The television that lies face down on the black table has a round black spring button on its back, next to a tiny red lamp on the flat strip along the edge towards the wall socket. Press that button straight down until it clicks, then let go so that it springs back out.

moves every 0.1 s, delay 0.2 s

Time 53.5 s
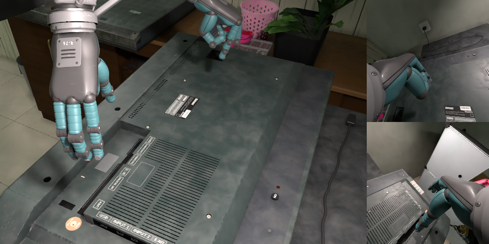C541 R469587350512599511495512401096t515488623i521606624m504606625r487607622e388524323 L521598424499600491400500507000t522456581i517452625m506456574r490460566e512550521

L520516451499517495500e500504469
L520517451499516495500e499504469
L520518451499516495500
L520519452499517495500
L520520453499517495500
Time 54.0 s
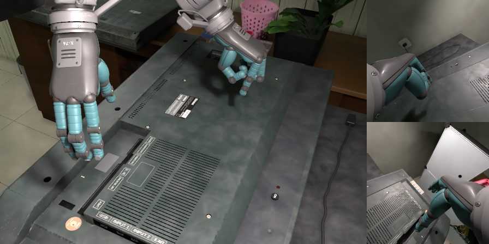C541 R469587350512599511495512401096t515488623i521606624m504606625r487607622e388525323 L532607399504599490407507535000t521456581i517452625m506456574r490460566e512552505

L519523454498516495500
L518525454498516495500e488512465
L518528456499517495500e485513463
L517530460499516494500e483514462
L514533467499515495500e481517465
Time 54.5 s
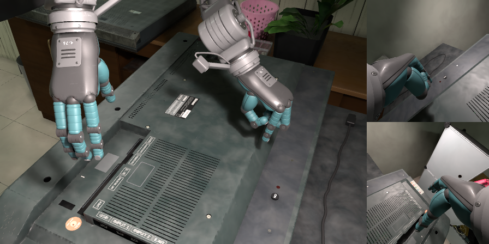C541 R469587350512599511495511401096t515488623i521606624m504606625r487607622e388525323 L541618375509599488422514560000t521456581i517452625m506456574r490460566e508558487

L510531475499514496500e481516472
L506526485499511496500e486514481
L504519493499507497500
L502510499
hold
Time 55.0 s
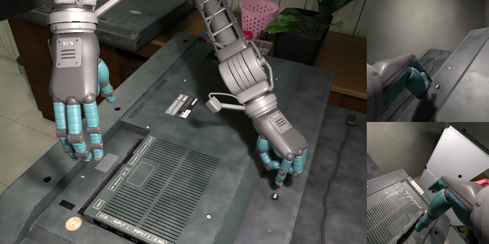C541 R469587350512599511495511401096t515488623i521606624m504606625r487607622e388525323 L547633361512598485439520577000t521456581i517452625m506456574r490460566e499565471

hold
L499505499
L498509498
L498512498
L499512499
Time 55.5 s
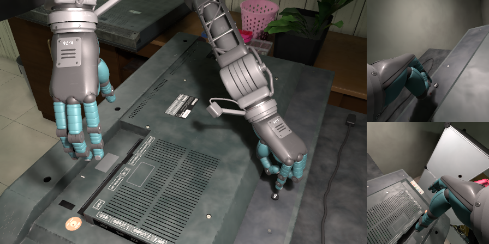C541 R469587350512599511495512401096t515488623i521606624m504606625r487607622e388525323 L547636361513598484440520578000t521456581i517452625m506456574r490460566e498567470

L500511500
L499509500
L500507500
L500506500
L499506500
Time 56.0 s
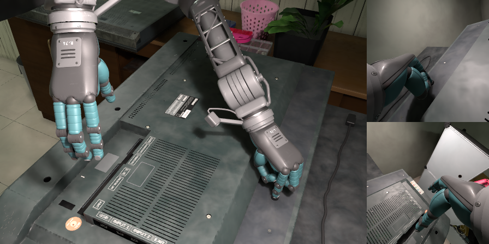C541 R469587350512599511495512401096t515488623i521606624m504606625r487607622e388525323 L547641360513598484440521578000t521456581i517452625m506456574r490460566e496570468

hold
Li499498501
L498506502i499497501
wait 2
L499495501i499496501
L499481502500500500500
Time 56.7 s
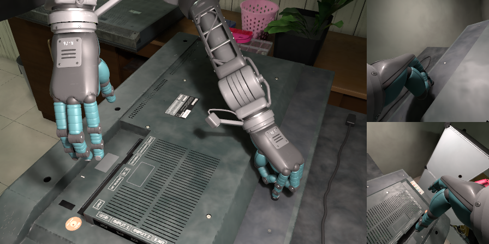C541 R469587350512599511495512401096t515488623i521606624m504606625r487607622e388525323 L547641360513598483441521578000t521456581i517454624m506456574r490460566e495570468

L499462502499500499500e516480516
L499451503498500498500i500498501e519474522
L495446506495500496500i500498501e521476529
L491450511494500495500i500499500e520481533
L489460514494501496500i500501500e516486532
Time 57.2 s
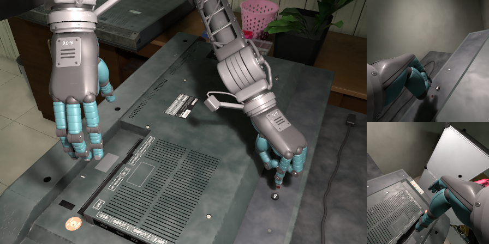C541 R469587350512599511495512401096t515488623i521606624m504606625r487607622e388524323 L546628361514597482441523577000t521456581i517453624m506456574r490460566e501564473

L490472512495501497500e511491524
L494487507497500498500
hold
L500500500
hold
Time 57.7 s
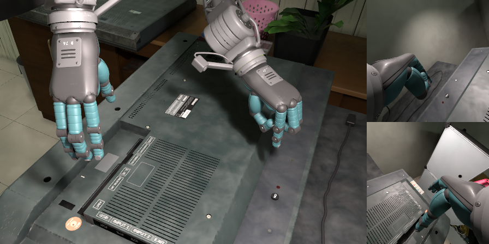C541 R469587350512599511495512401096t515488623i521606624m504606625r487607622e387525323 L542610366521594473443534575000t521456581i517452624m506456574r490460566e508558487

hold
Lt499500507i499491502m500500504r500500501
Lt498508529i499473505m499497521r500502513
Lt495532542i500454502m498476542r498490539
Lt495551534i503455498m498452544r497453554
Lt496546516i505471496m499442529r496435541
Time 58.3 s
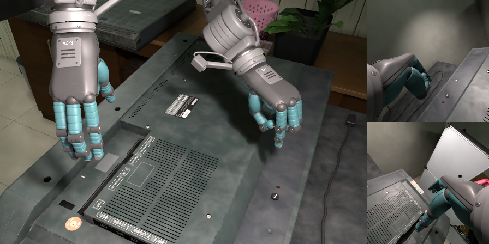C541 R469587350512599511495512401096t515488623i521606624m504606625r487607622e388525323 L542610366521594473443534575000t521456590i516443627m506457581r490461569e508558487

Li504482496r499451518
Lt500511498r501477501
Lt500506499m500494500r501489498
hold
hold
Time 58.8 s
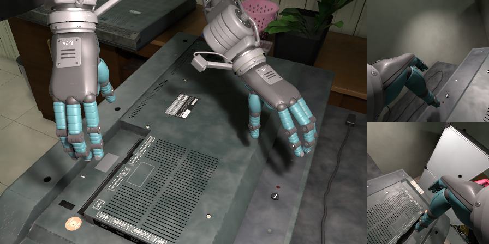C541 R469587350512599511495512401096t515488623i521606624m504606625r487607622e388525323 L542610366521594473443534575096t515509624i521397625m504396626r487402623e508558487

hold
Lm500500499
hold
hold
hold
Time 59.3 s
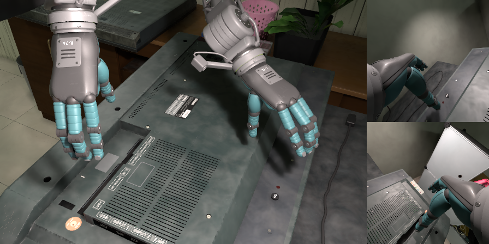C541 R469587350512599511495512401096t515488623i521606624m504606625r487607622e388525323 L542610366521594473443534575096t515513623i521394624m504394626r487394622e508558487

hold
hold
hold
hold
hold
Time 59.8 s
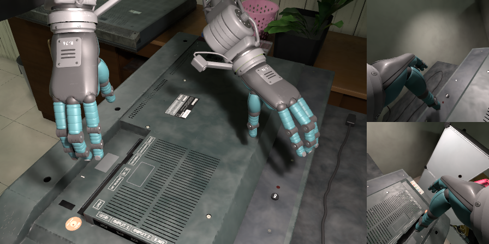C541 R469587350512599511495512401096t515488623i521606624m504606625r487607622e388525323 L542610366521594473443534575096t515513623i521394624m504394625r487394622e508558487

done
